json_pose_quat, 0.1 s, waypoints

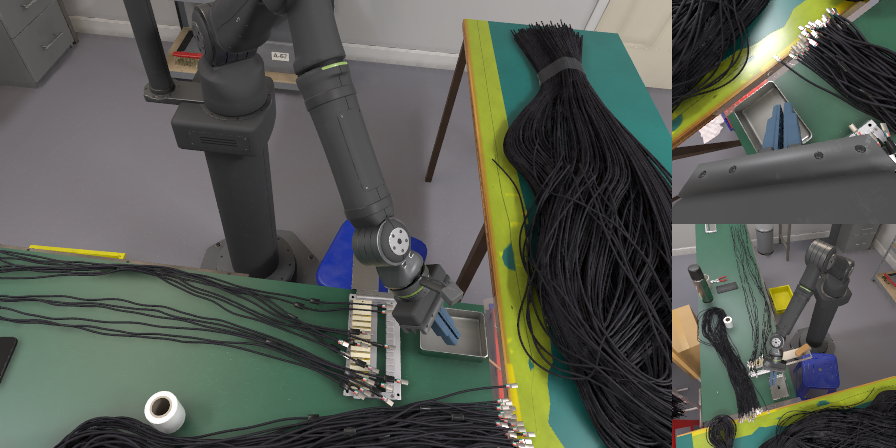R 526 -539 64, 64 -27 -72, -40 -91 -1, 3. Camera 338 -905 793, -4 62 -78, 99 11 4
{"arm": {"position": [0.526, -0.539, 0.064], "rotation": [0.070, 0.908, -0.194, 0.365], "gripper": 0.003}}

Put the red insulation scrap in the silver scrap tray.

{"arm": {"position": [0.563, -0.528, 0.037], "rotation": [0.007, 0.923, -0.015, 0.384], "gripper": 0.004}}
